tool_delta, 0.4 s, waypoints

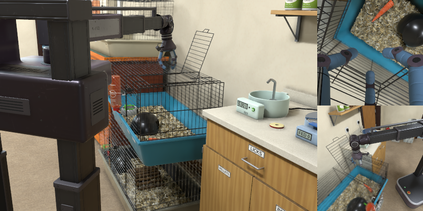R 70 321 1836, 14 99 -2, -38 7 92, 49, tips 0 -32 146, 28 16 146, -28 16 146. Camera 1367, 0 29 96, 100 -1 0

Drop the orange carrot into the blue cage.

R498498489500500500501t500499500i500500500m500499500
